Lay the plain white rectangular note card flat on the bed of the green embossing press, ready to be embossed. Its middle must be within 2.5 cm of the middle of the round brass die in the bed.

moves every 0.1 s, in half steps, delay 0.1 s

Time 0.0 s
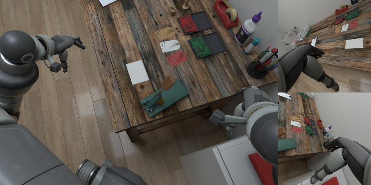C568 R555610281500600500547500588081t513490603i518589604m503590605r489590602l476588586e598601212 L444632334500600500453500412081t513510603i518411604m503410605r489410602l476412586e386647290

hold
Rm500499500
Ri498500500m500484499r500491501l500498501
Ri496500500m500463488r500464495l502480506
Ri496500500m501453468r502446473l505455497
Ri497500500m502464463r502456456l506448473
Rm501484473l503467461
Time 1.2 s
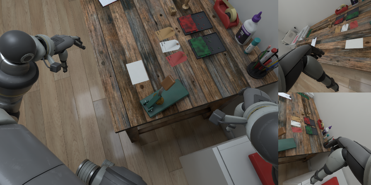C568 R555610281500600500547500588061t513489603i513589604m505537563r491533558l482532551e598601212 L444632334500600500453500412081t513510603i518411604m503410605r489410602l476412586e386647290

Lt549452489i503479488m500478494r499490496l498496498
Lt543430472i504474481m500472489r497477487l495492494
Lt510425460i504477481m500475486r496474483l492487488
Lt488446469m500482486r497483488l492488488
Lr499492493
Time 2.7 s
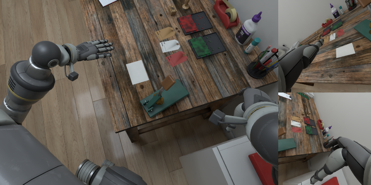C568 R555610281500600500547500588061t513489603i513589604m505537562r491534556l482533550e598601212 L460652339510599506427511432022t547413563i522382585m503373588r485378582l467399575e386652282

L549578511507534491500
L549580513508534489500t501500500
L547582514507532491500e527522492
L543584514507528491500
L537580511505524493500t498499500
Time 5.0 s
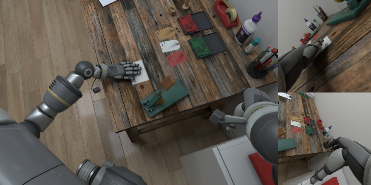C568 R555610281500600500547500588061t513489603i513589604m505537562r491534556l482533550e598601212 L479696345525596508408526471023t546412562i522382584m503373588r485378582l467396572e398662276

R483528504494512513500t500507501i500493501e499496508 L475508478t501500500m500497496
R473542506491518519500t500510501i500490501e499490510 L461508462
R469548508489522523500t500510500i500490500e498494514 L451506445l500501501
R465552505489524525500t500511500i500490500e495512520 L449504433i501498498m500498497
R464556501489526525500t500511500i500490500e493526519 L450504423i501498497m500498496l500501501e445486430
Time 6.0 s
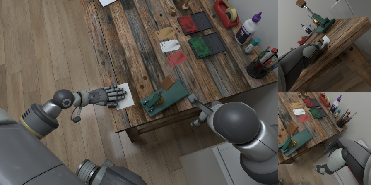C568 R538634282461592490569536563021t513516605i513562605m505537562r491534556l482533550e595609219 L462697313525596508408526471025t546413562i522380582m504370583r485378582l467397571e377657248

R459558492491526525500t500503500 L522500414i501499497m500504506e507500430
R459560492489524525500t500504499i500494499 L526502427i501499496m500502504e514502441
R461560493489524525500t501517495i502483495m500500498r500500498l501500498 L526500441m500501501e516504454
R460560495489524525500t500502500i500499500m500500501r501500500l501500500 L522500457i500499498m500501501
R460560495489524525500t501509498i501493498m500500499r500500499l500500499 L516502470i499501501m500501501
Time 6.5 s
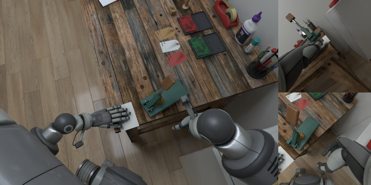C568 R526650280439579493570558541008t513524603i514553604m505537562r491534555l482533550e592620218 L467697292525596508408526471025t546413562i523379580m504370584r485378582l467397571e378656230

R460560495489524525500t499492502i498509502m500500501r500500501l500500501 L508490485i499500502m500501502
R460562495489526525500e477554479 L500474498i500501502
R462562497489526525500e475554476 L490458515
R462564497491524525500 L478448531i500501501m500500499
R460564497491524525500 L468448546m500500499
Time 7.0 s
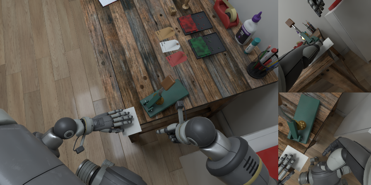C568 R515666279421562502561577518011t512522604i513556605m505537562r492534556l482533550e586634214 L468691289525597508408526471025t546413562i523379581m504371586r485378582l467397571e379656228

R462564497489524525500 L462458557m500500499e471484553
R466560497489524523500 L462474557e474484545
R470556500491522521500 L467486548e479484536
R475546503494518517500 L478490531
R483538506494514513500
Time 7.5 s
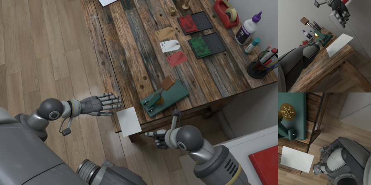C568 R504684278411542517542591496013t512521604i513557605m505537562r492534556l482533550e578647207 L458681303525597508408526471025t546413562i523379581m504371585r485378582l467397571e371651241

R491524505495508509500
R498510502
hold
hold
hold
R498500502i500502500
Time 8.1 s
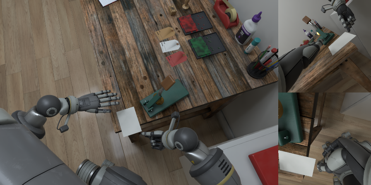C568 R502688279410537520536593491013t512521604i513557605m505537562r492534556l482533550e577648207 L458681304525597508408526471025t546413562i523379581m504371585r485378582l467397571e371651241

R489500509i500500501
R482500516t501505500i501497500m500500499r500500499l500500499
R478500517t500501500i500500501m500500501r500500499l500499500
R478500517t500503500i500497500m500500501r500500499
R482498514t500503500i500495500m500500501r500500501l500500501
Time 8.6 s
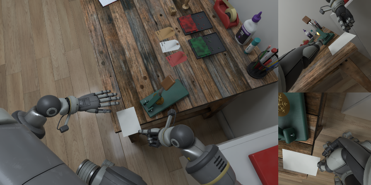C568 R499688282410538520537593492010t513524604i513556605m505537562r492534555l482533549e575650210 L458681304525597508408526471025t546413562i523379581m504371585r485378582l467397571e371651241

R489500509r500500501
R494500503t500503500i500496500
R498500502t500503500i500496499m500500499r500500499l501500499
Rt500499500i500499500r500500499l501500500
Rt500502500i500498500
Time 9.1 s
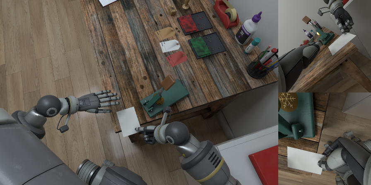C568 R496688284410538520537593492003t513528604i513550605m505536562r492534555l482533550e573652213 L458681304525597508408526471025t546413562i523379581m504371585r485378582l467397571e371651241

Rt500504500i501496500
Rt500504500
Rt500504500i501495500m500500501
Rt500504500i500496500
Rt500504500i500496500
Rt500504500
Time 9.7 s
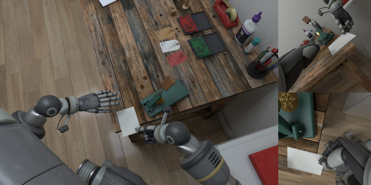C568 R496688284410538520537593492000t513532604i514545606m505536563r492534555l483533550e573652213 L458681304525597508408526471025t546413562i523379581m504371585r485378582l467397571e371651241

Rt500502499i500497499m500500499
Rt500507497i501492497m500500498r500500498l500500498
Rt501507497m500500497
Rt501509497i502492497m500500497r500500497
R500498500i501493498m500500497l500500498
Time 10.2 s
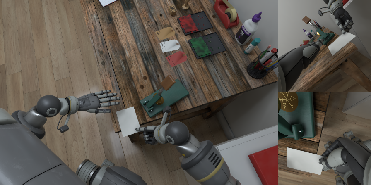C568 R496688284410537520537593492000t513533604i514543605m505537561r492534554l482533549e573652213 L458681304525597508408526471025t546413562i523379581m504371585r485378582l467397571e371651241

R502482498m500500497r500500498
R506462497r500500498l501500498
R517446492500498500500m500500497r500500498l501501498
R532438488500496500500
R555444481500494500500
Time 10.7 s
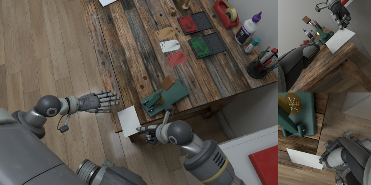C568 R498680283409538520537593492000t513533604i514542605m505537557r492534551l483533546e575649213 L458681304525597508408526471025t546413562i523379581m504371585r485378582l467397571e371651241

R574456474500492500500m500501498r500501499l500501499
R586470473500490500500 L500500500
R590482476500488500500
R595492487500488500500
R595498499500488500500r499501499l500500499
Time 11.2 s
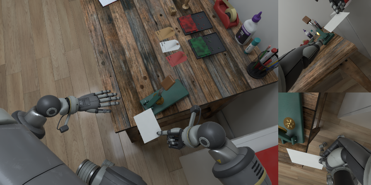C568 R518670277408538513538593495000t513533604i514542605m505538554r492535549l482535545e587636203 L458681304525597508408526471025t546413562i523379581m504371585r485378582l467397571e371651241

R588500524500488502500
R578502551500488500500
R563506571500488500500
R552506578500490500500
R540506576500494500500
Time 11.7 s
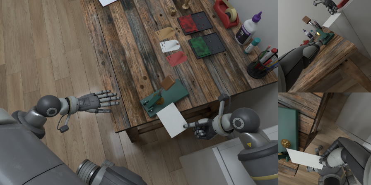C568 R541670286407537502537593499000t513533604i514542605m505538554r491535548l482535544e589632207 L458681304525597508408526471025t546413562i523379581m504371585r485378582l467397571e371651241

R531506569500496498500
R523506556500496498500
R516504543
R509502525
hold
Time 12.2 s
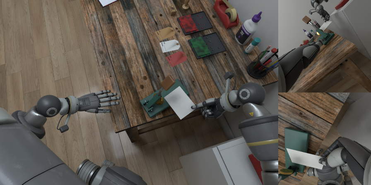C568 R549671303407537498537593501000t513533604i514542605m505538554r491535548l482535544e585633223 L458681304525597508408526471025t546413562i523379581m504371585r485378582l467397571e371651241

R500500500500500500500
hold
R498502500
R483508504
R467518508500502500500
R452524510500504498500
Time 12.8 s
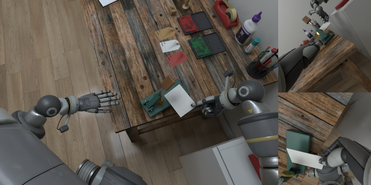C568 R548672304407537498537593501000t513533604i514542605m505538554r491535548l482535544e584633225 L458681304525597508408526471025t546413562i523379581m504371585r485378582l467397571e371651241

R444526509500504498500
R441526506501502494500
R445526503500502488500
R464522499500502482500
R484516498501500478500
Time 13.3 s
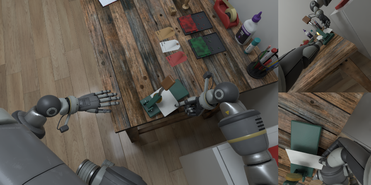C568 R533679306409542500542591500000t513533604i514542605m505538554r491535548l482535544e580638228 L458681304525597508408526471025t546413562i523379581m504371585r485378582l467397571e371651241

R496512499501500480500
R500510500498500484500
R500506500499500490500
hold
R500502500
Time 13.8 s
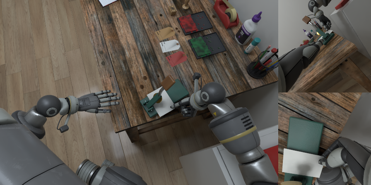C568 R531682306417556500556583500000t512532605i514543606m505538554r491535548l482535544e579637230 L458681304525597508408526471025t546413562i523379581m504371585r485378582l467397571e371651241

hold
Rt502507498i501495498
Rt500503499i500498499
Rt500499500i500499500
Ri500501501
